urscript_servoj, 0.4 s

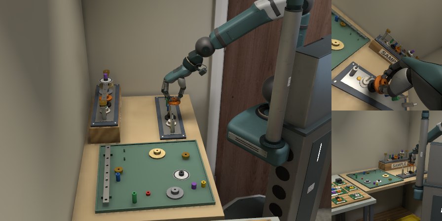R joints -46 -11 136 19 1, 324 296 914, -1 0 -100, 70 71 0, 15, tips 15 31 124, 23 60 125, 6 62 125. Torso joints 470. Base. Camera -689 1231 1641, 65 -57 -49, -66 -75 0
servoj([-0.8027, -0.1948, 2.3703, 0.3250, 0.0132])
rq_move(215)
set_thumb([0.015, 0.031, 0.124])
set_index([0.023, 0.060, 0.125])
set_middle([0.006, 0.062, 0.125])
set_torso([0.470])
set_base([0.000, 0.000, 0.0000])

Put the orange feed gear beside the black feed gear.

servoj([-0.7179, -0.1217, 2.3345, 0.2819, -0.0029])
rq_move(255)
set_thumb([0.016, 0.042, 0.121])
set_index([0.023, 0.056, 0.124])
set_middle([0.006, 0.058, 0.124])
